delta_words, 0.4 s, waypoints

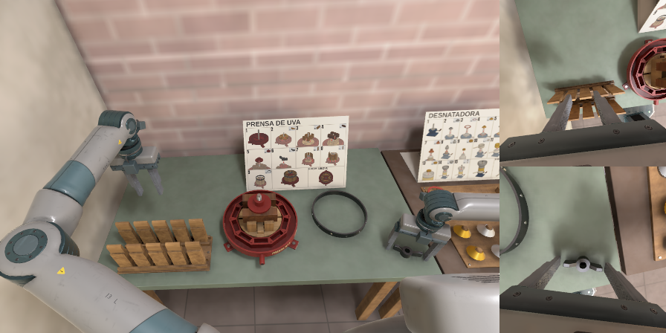R 496 903 458, 0 100 0, 93 0 -37, 108. L -349 668 564, 1 100 0, 100 -1 2, 54. Base. Camera 925, -3 71 70, 100 5 0

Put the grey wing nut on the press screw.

R right 0 L left 14 down 11 tipleft 1 B500500500
